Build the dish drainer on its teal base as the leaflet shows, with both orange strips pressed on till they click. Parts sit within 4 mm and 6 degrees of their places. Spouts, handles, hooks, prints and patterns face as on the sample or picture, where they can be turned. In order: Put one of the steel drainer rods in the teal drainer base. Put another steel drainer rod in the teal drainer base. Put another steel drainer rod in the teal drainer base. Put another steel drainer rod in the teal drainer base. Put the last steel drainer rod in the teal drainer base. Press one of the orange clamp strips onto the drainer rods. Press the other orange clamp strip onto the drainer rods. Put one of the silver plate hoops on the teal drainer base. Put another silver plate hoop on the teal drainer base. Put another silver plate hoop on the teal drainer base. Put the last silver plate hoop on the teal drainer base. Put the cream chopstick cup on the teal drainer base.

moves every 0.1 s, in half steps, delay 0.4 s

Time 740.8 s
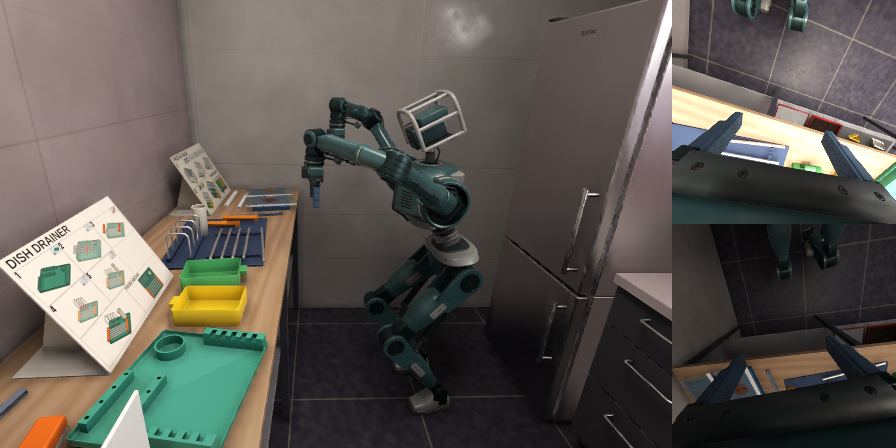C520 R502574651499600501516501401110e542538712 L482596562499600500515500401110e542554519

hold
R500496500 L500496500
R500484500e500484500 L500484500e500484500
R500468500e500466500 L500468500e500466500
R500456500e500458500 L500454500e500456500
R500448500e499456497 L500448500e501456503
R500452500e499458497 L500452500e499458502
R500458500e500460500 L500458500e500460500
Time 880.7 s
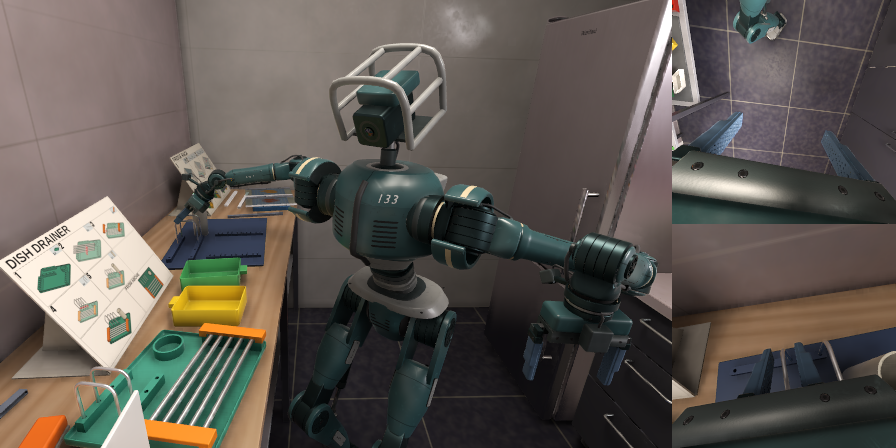C520 R355622571430570491485498599030e467573582 L596609371500600500600500494110e647582417

R502514501
hold
hold
R500498500500500500470
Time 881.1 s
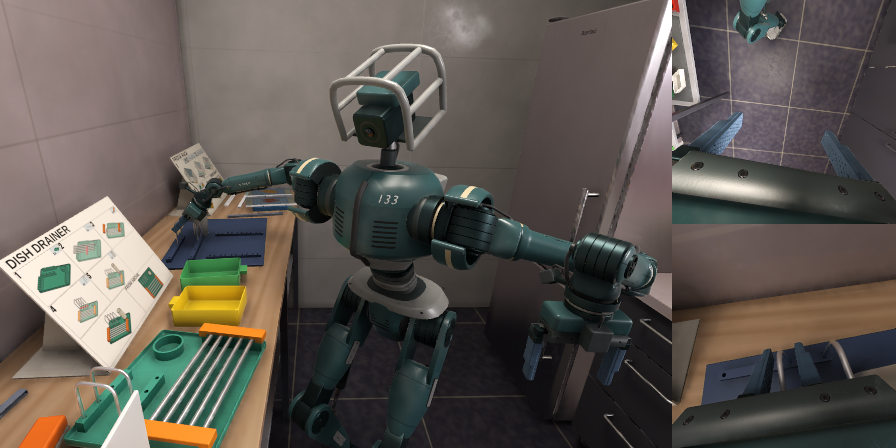C520 R353629571430571492485497599030e466576582 L596608371500600500600500494110e647582417

hold
R500500500
hold
hold
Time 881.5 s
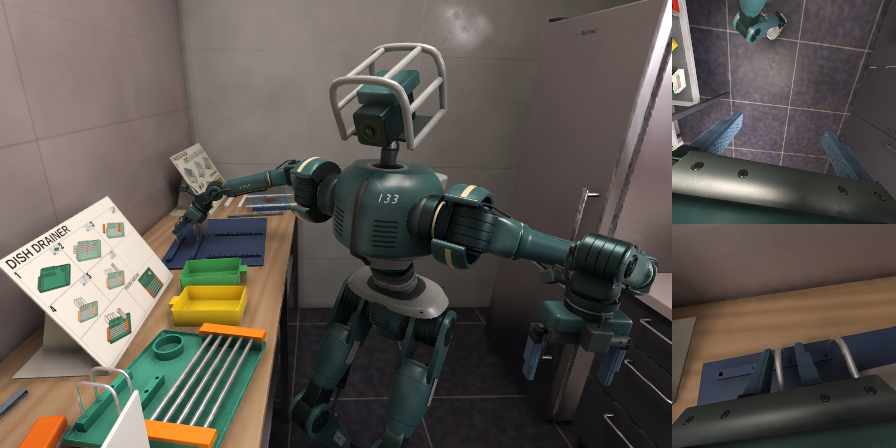C520 R354630571430571492485497599030e466576582 L596609371500600500600500494110e647582417

hold
hold
hold
R500476500
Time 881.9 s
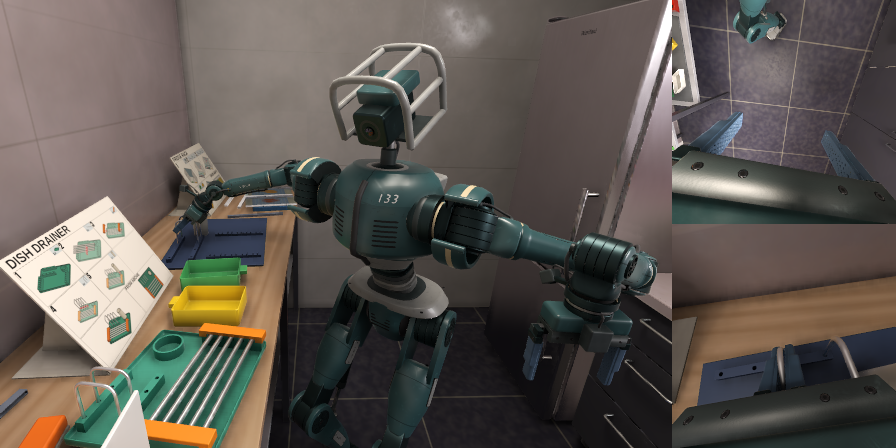C520 R354630571430571492485497599005e466576582 L596609371500600500600500494110e647582418

R498450499
R501436491
R506432480500502500500
R513434456e508478503
R517438430500502500500
R521448413498504499500
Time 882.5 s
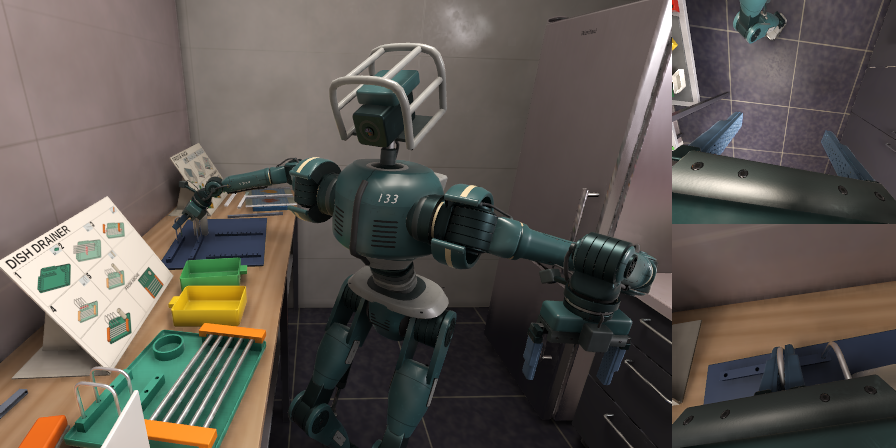C520 R353625571430571492485497599005e466574582 L596608371500600500600500494110e647582417

R523458403498504499500
R524468398497504501500e482490495
R523474396498504499500e473498494
R523478396498504499500e460496488
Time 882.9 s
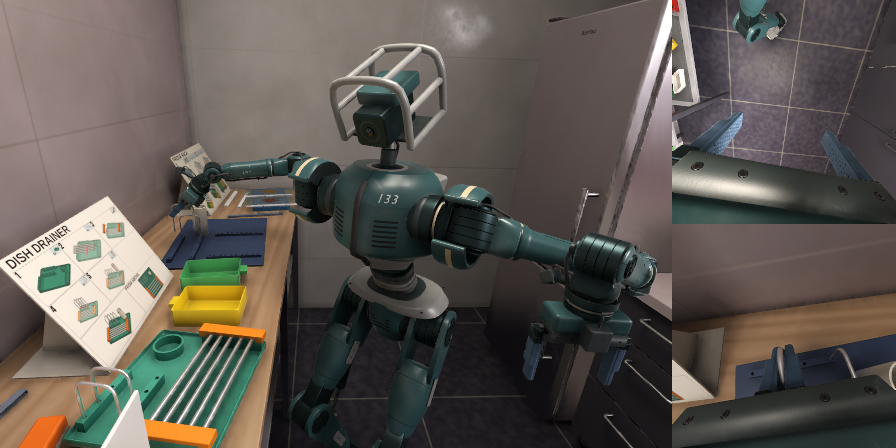C520 R357609559430571493487497599005e468566582 L596608371500600500600500494110e647582417

R523482396498506499500e449498483 Le500500500
R523486396498506499500e439502479
R522488394500504500500
R523492393500504500500
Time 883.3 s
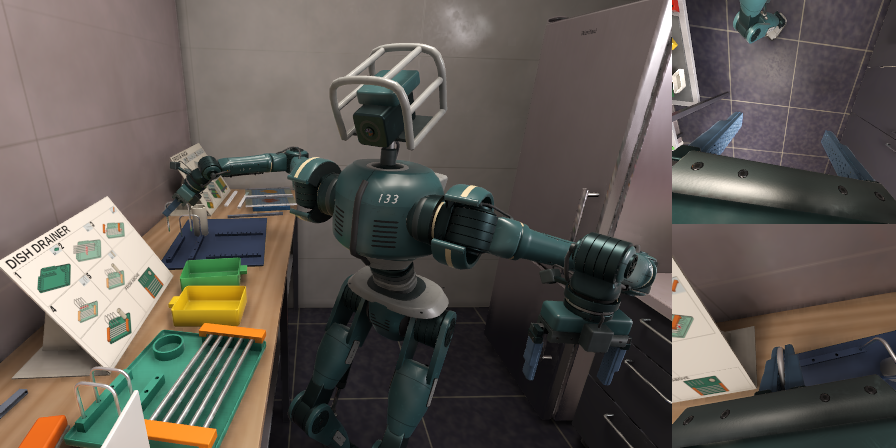C520 R362601537429571495491498600005e462564581 L596609371500600500600500494110e647583417

R523492393498506499500
R522494394
R523496396500504500500
R524498394500506500500
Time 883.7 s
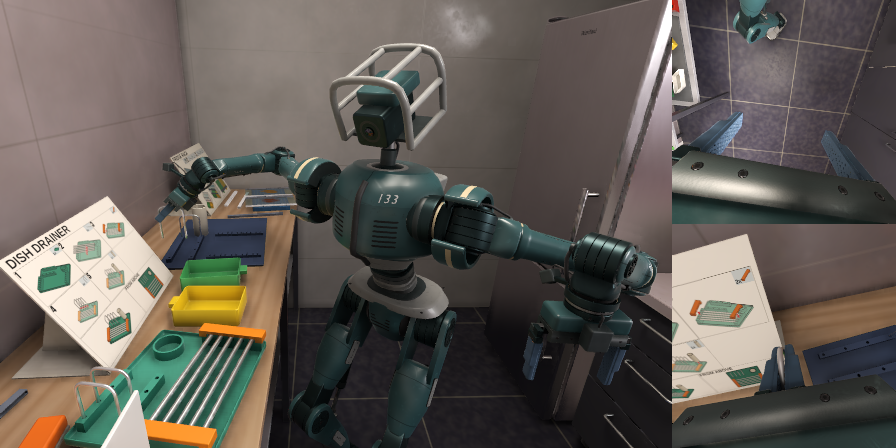C520 R366598516429571498495498600005e451564577 L596608371500600500600500494110e647582417

R524500394498506499500
R526504395498504499500
R526506395500504500500
R526510395500504500500e443514383
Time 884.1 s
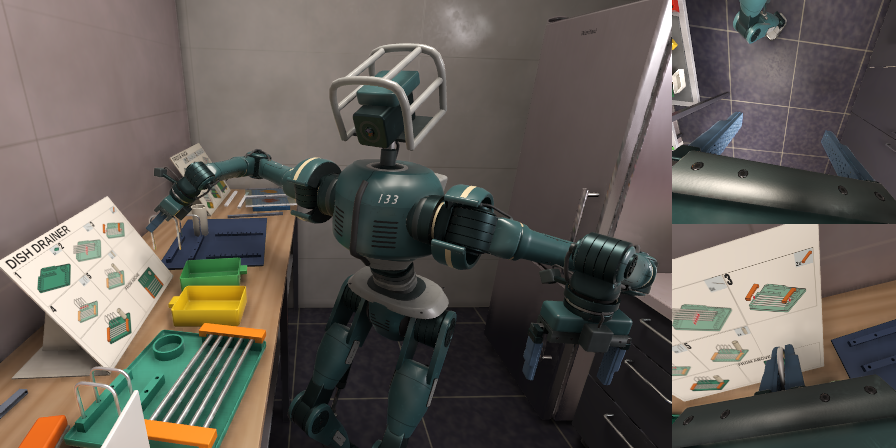C520 R372597490429571500499498600005e426566559 L596608371500600500600500494110e647582417

R529512394500504500500e455510379
R532514397500504500500
R531518398499504502500
R533522399497504501500e489508385
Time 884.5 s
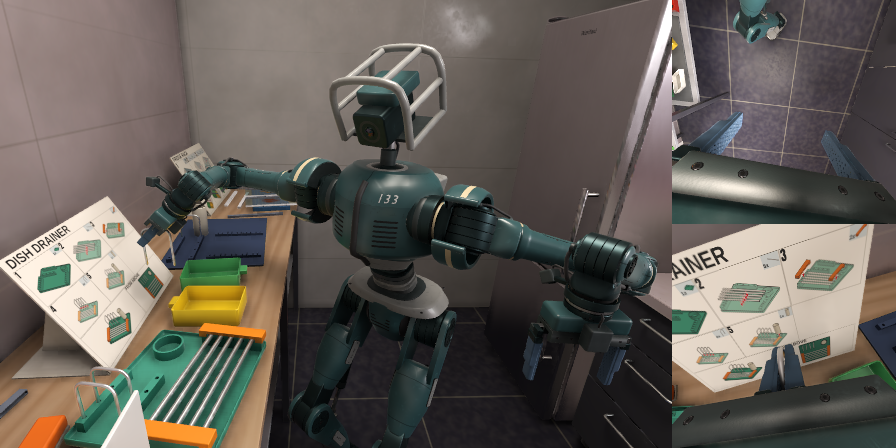C520 R376597469430571502503499600005e414570542 L596608371500600500600500494110e647582417

R535526399498504499500e496484390
R536530402498504499500e505472391
R537532404500504500500e514470395 Le500498500
R540536407500504500500e523466396
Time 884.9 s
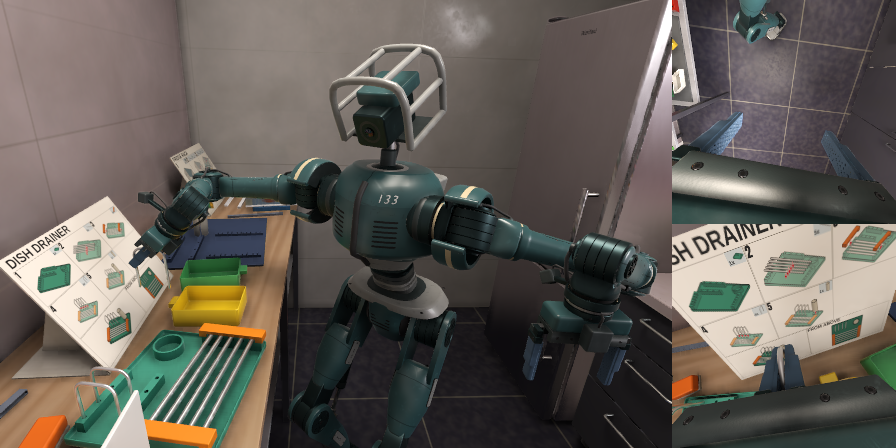C520 R384601443429571505507499600005e405573510 L596608371500600500600500494110e647582417

R539538411498504499500e530482400
R533536424498504499500e531502417
R530534440
R519524460
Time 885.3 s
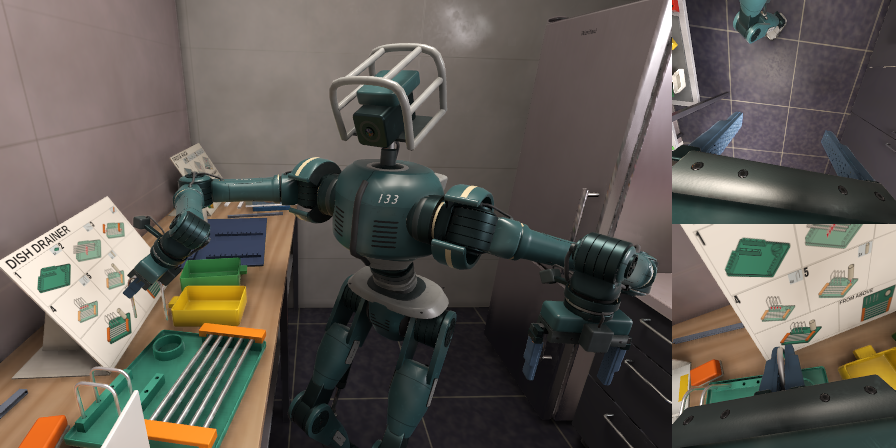C520 R390607424430571508510499599005e407568491 L596608371500600500600500494110e647582417

R512516479497500501500
R506512492
R501510498500500500500
R500508500
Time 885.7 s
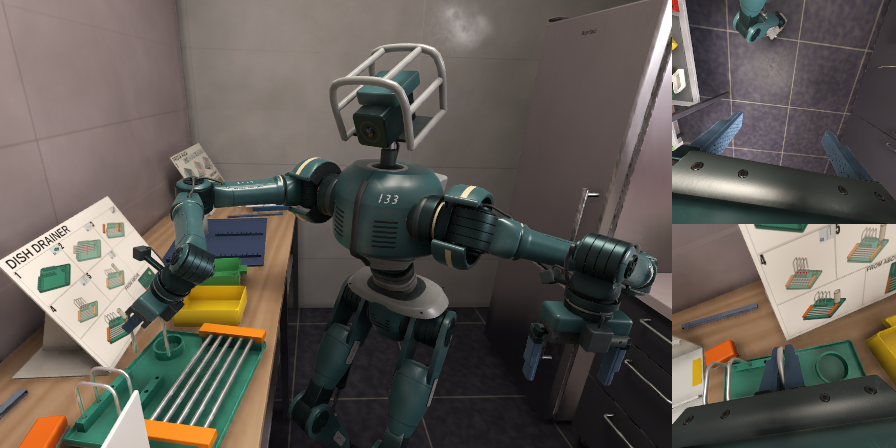C520 R398615405430571510513500599005e414568470 L596609371500600500600500494110e647582417

hold
R500502500
hold
hold
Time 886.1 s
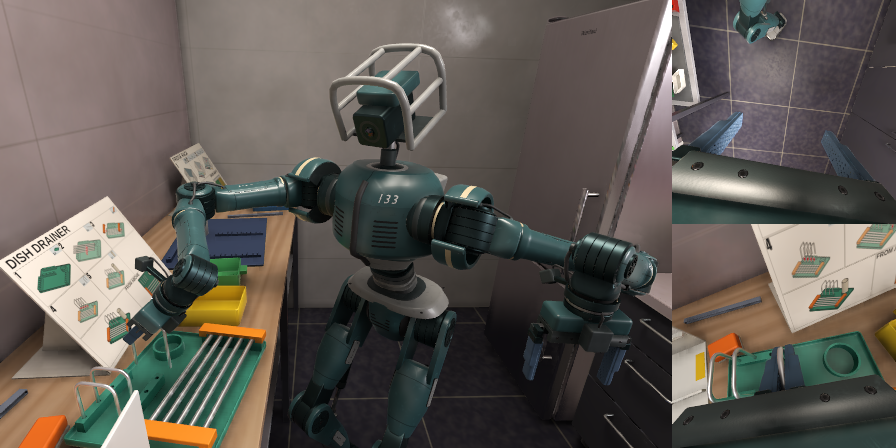C520 R399618404430571509514501599005e415569469 L596608371500600500600500494110e647582417

hold
R485506486
R471512471
R464514464
R464514464502500501500
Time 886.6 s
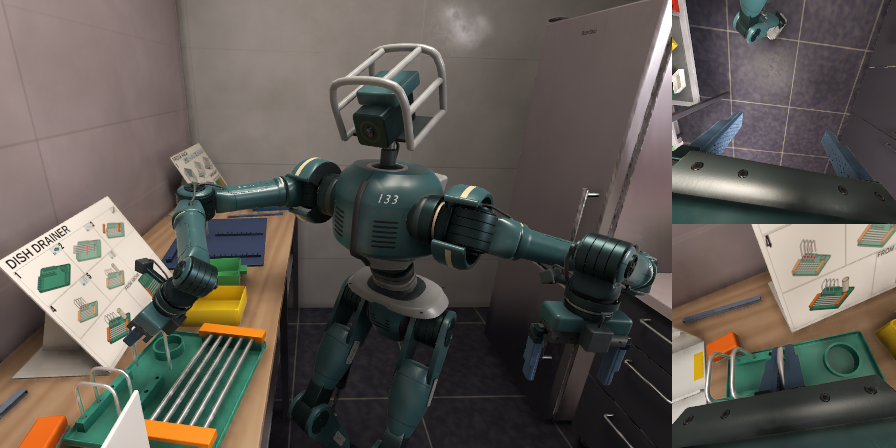C520 R399618404430571509514501599005e415569469 L596609371500600500600500494110e647582417

R474514474
R488514485
R496516495
R498518499
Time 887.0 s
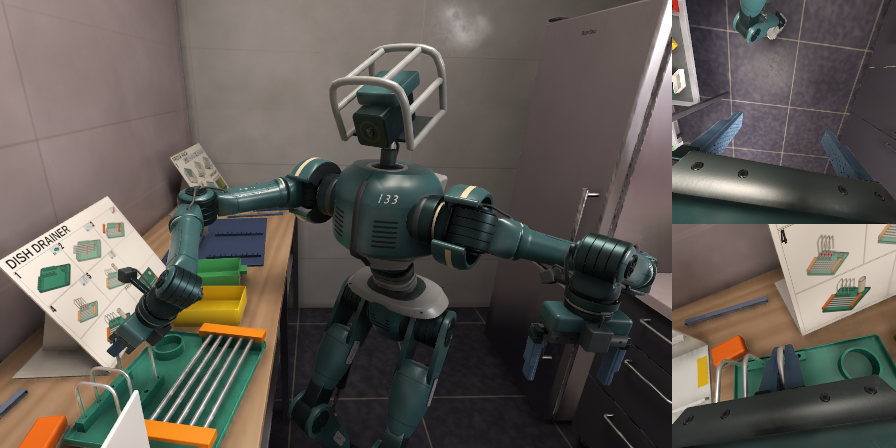C520 R392621397430571510514500599005e418571464 L596608371500600500600500494110e647582417

R500518500
R500516500
R500510500
hold
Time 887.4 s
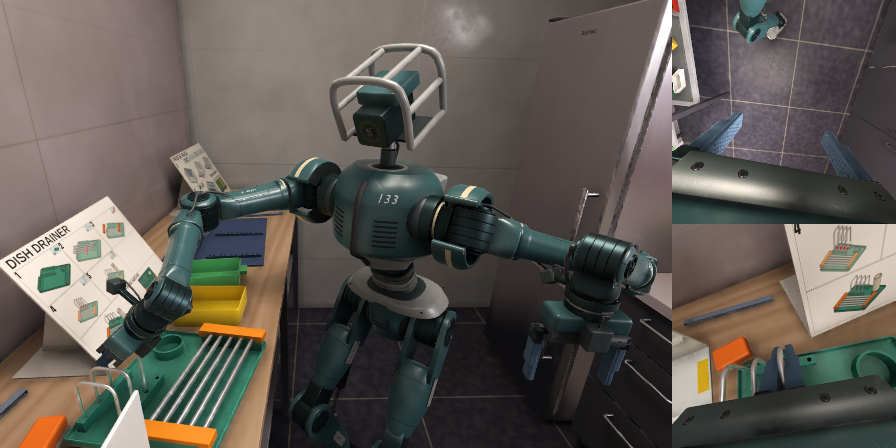C520 R390625394430571510514500599005e419573462 L596608371500600500600500494110e647582417

hold
R500508500
R500516500
R500520500
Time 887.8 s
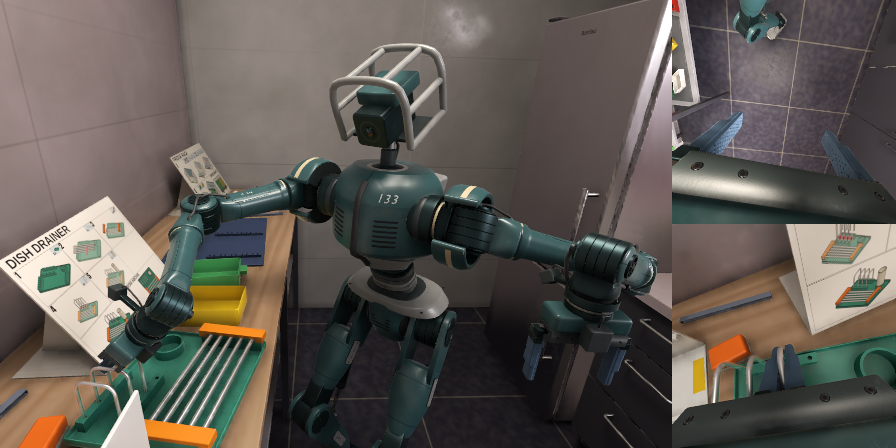C520 R390627394430571510514500599005e419574462 L596609371500600500600500494110e647582417

R499516502
R499512502
hold
hold
R497508501
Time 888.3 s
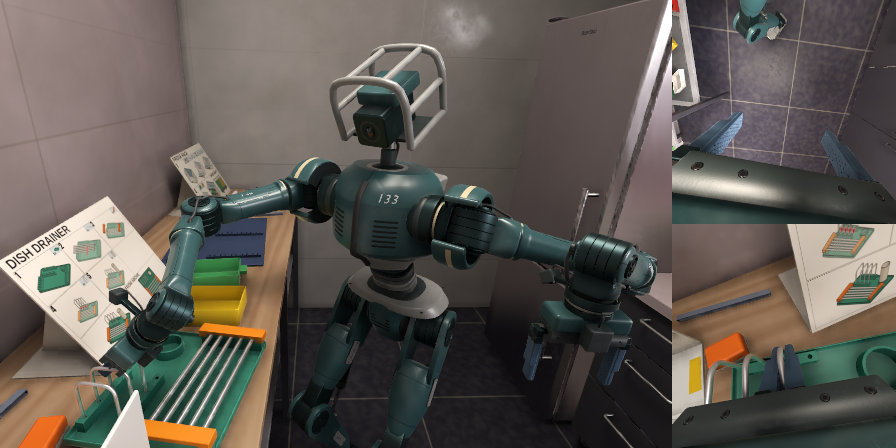C520 R390629394430570510514500599005e420575462 L596609371500600500600500494110e647582417

R497504501501500498513
R497502501
hold
hold
hold
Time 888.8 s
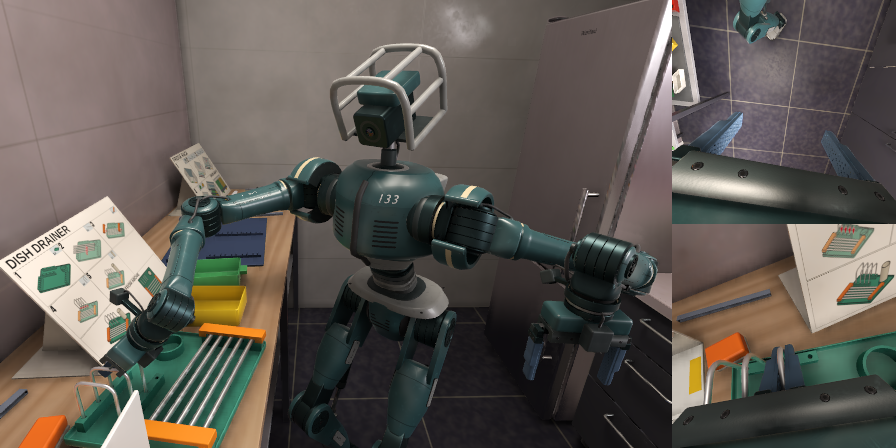C520 R390629394429570510514500599005e420575462 L596609371500600500600500494110e647582418

hold
R500476500
R501452498
R501440498
R499440502
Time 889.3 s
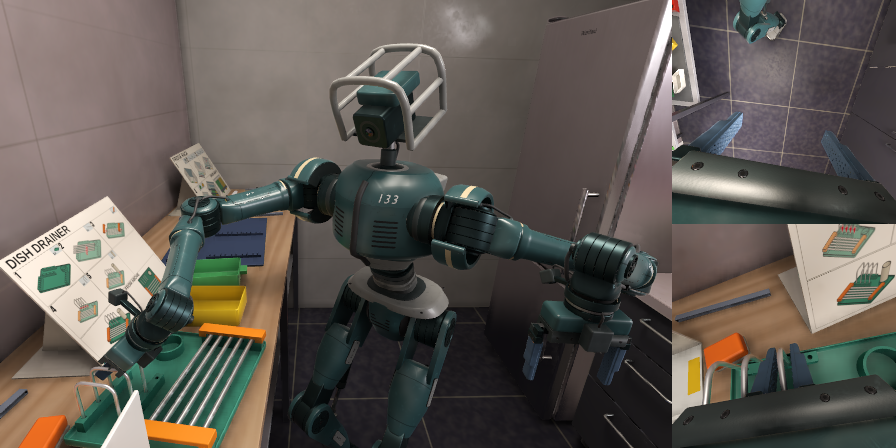C520 R390630394430571510514499599018e420575462 L596608371500600500600500494110e647582417

R498454506
R497470515499500497512
R494484542499498494500
R490490570499498494500
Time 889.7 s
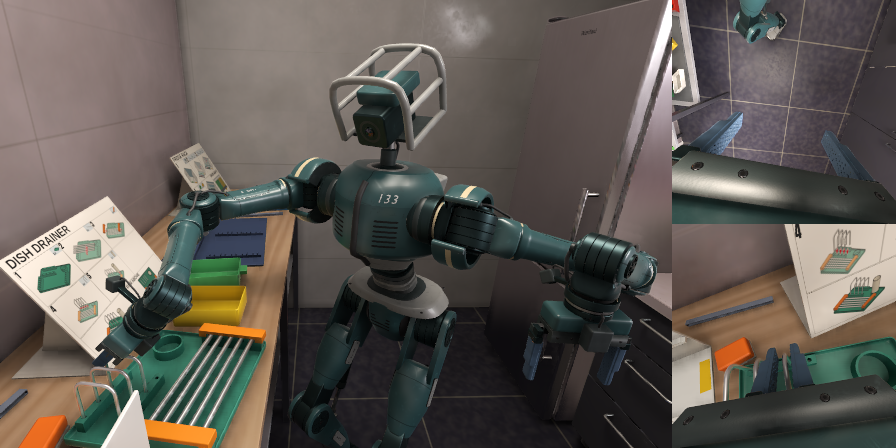C520 R390619394430571510514500599018e419570463 L596609371500600500600500494110e647582417

R487494592500498493500
R486496601499496490500e461484603
R485496603499496490500e468488606
R486494605499496490500
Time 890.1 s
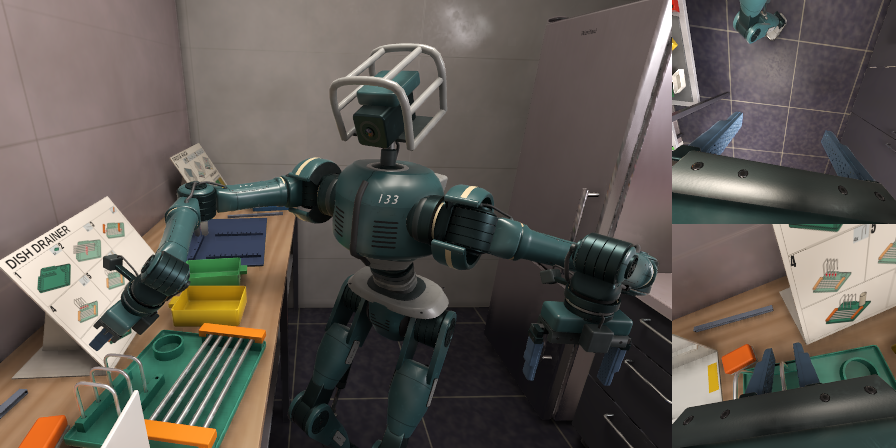C520 R390613399431572509513500599030e415567468 L596609371500600500600500494110e647582417

R486496605499496490500
R486496605501496491500
R485496603501496491500
R485498603499496490500
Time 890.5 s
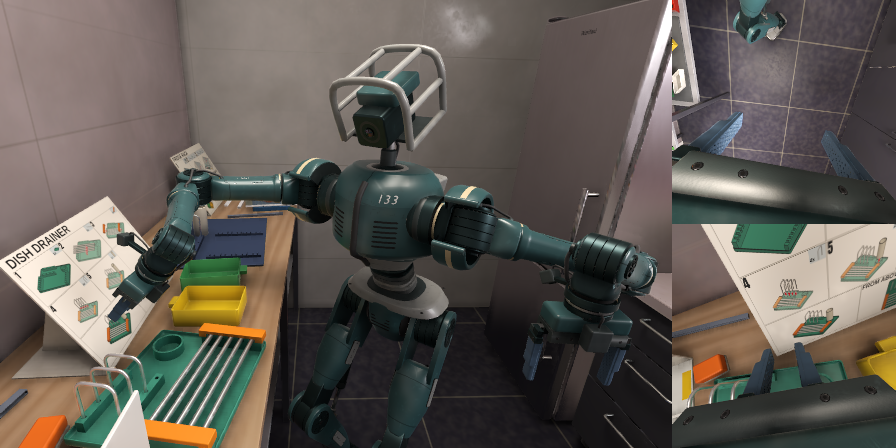C520 R387612421435576507510500599030e407565490 L596608371500600500600500494110e647582417

R487498604499498490500
R487498604501496491500
R485498603501496491500
R484498604500496493500
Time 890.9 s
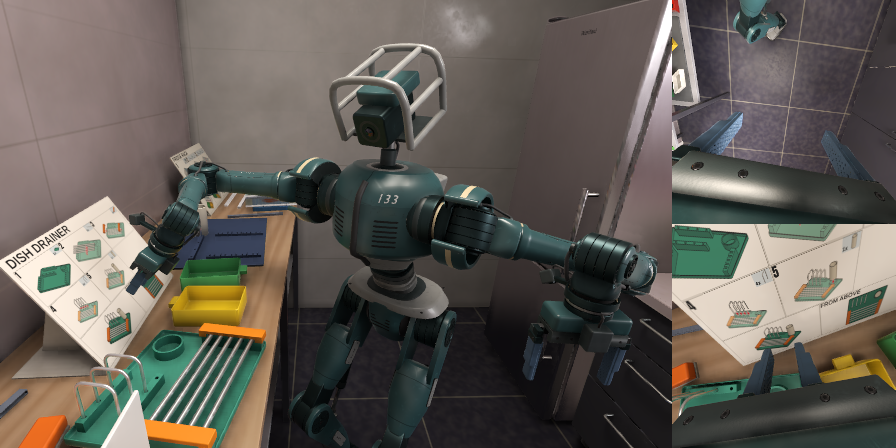C520 R383611447441581503506500600030e407566523 L596609371500600500600500494110e647582417

R484498604500496493500
R486498605501496491500
R485498603501496491500
R485500603501496491500e570522568
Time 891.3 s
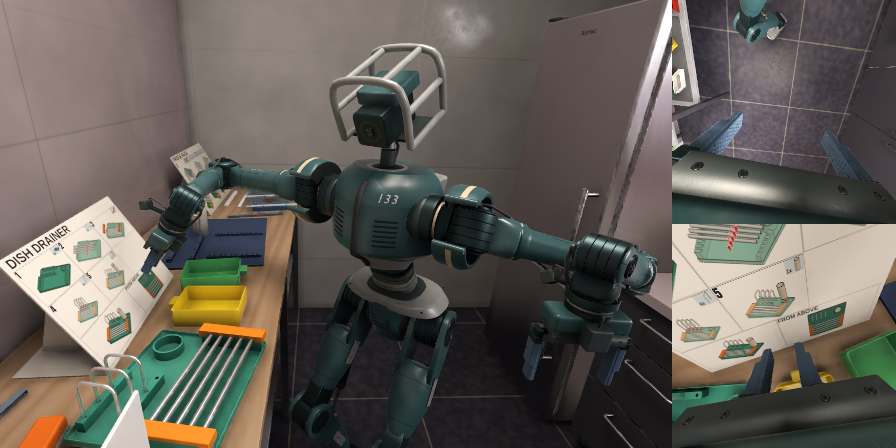C520 R381611467446584502503500600030e414567541 L596609371500600500600500494110e647582417

R486500605501496491500
R484500604499496490500
R486500605501496491500
R486498605501496491500
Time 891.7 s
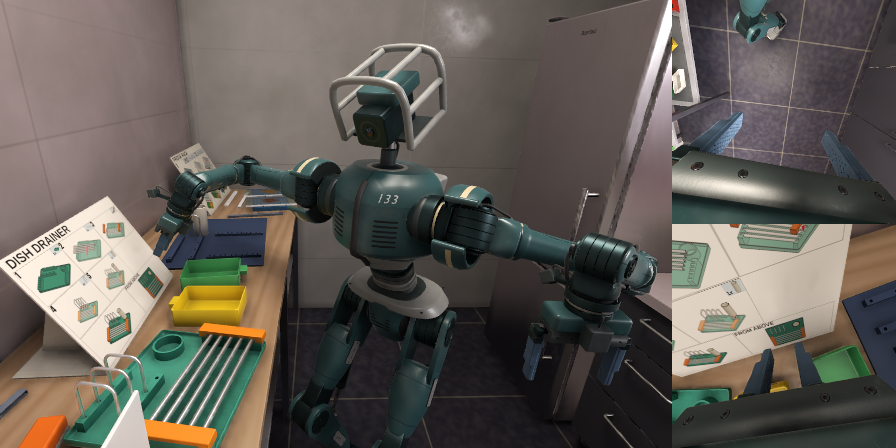C520 R377611494453588500499500600030e432571565 L596608371500600500600500494110e647582418

R486500605501496491500e550512526
R484500604503496492500e540512519
R484500604503496492500e533508515
R486500605501496491500e528506511
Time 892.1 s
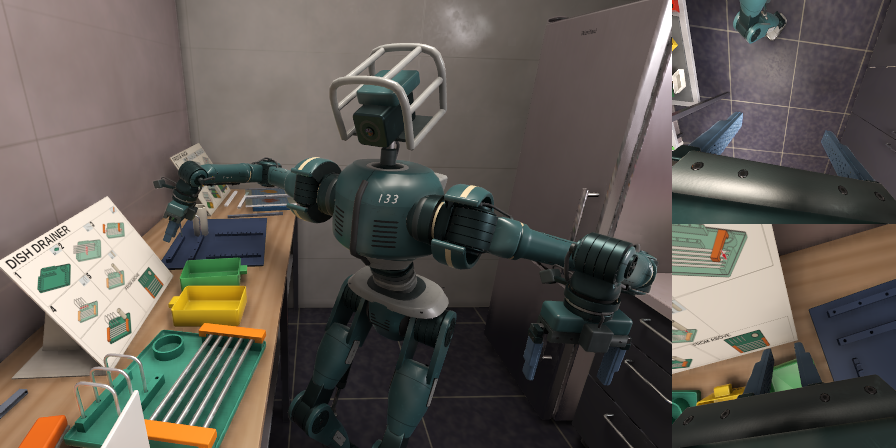C520 R375611514459591498496500600030e444574573 L596609371500600500600500494110e647582418

R486500605501496491500e519500508
R486500605503496492500e511496505
R486500605503496492500e502496501
R486500605503496492500e494492498
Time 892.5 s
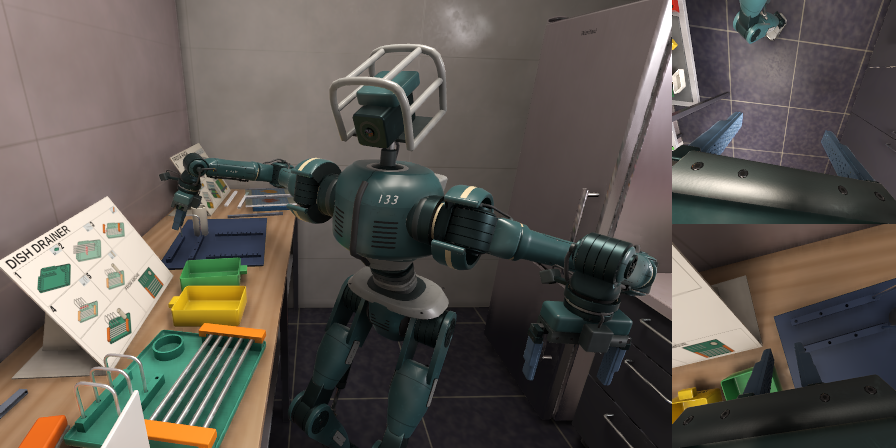C520 R372611540466594497493500600030e455576578 L596609371500600500600500494110e647582417

R485500603503496492500e486490496
R486500601503496492500e478486493
R488502588503496492500e473488490
R490504566503498495500
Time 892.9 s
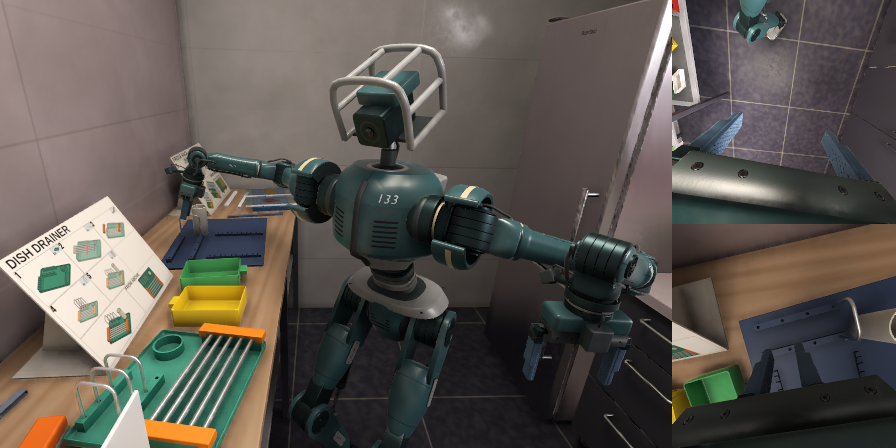C520 R369611564473596496489501599030e456575579 L596608371500600500600500494110e647582418

R494510539
R497514519503500499500
R498514506
R498510499
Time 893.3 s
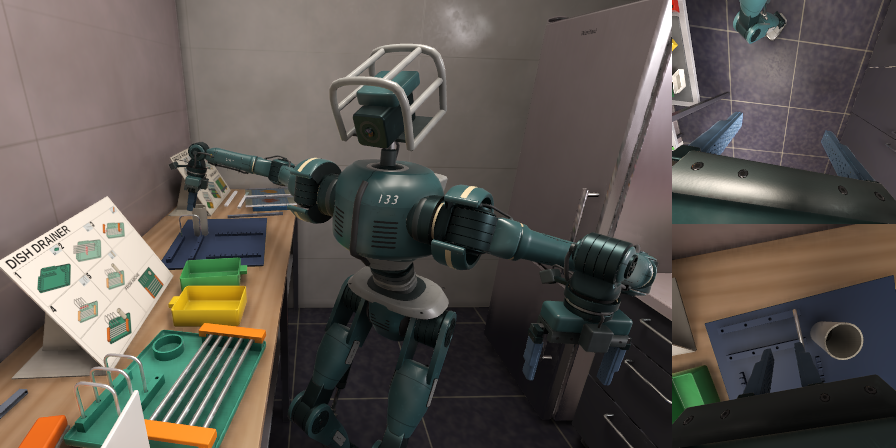C520 R366612585479598496486501599030e450573577 L596608371500600500600500494110e647582417

R498506499
R500504500
hold
hold
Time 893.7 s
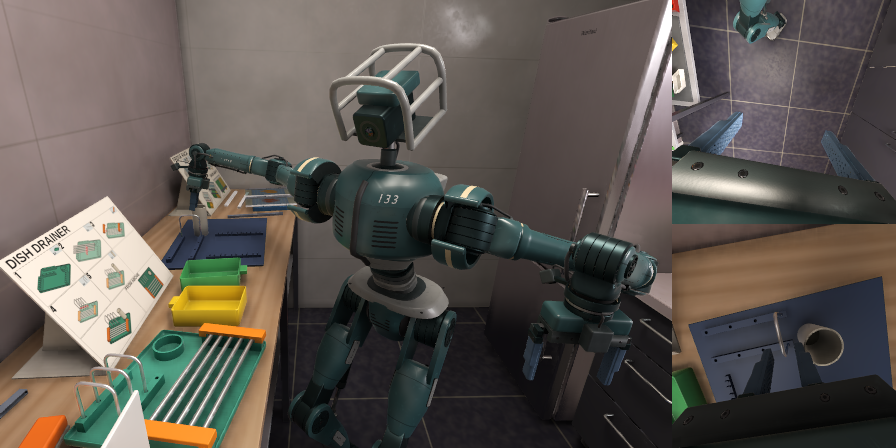C520 R366614589480598497486500599030e450573577 L596609371500600500600500494110e647582417

hold
R479512496
R459526492
R446536491502498501500
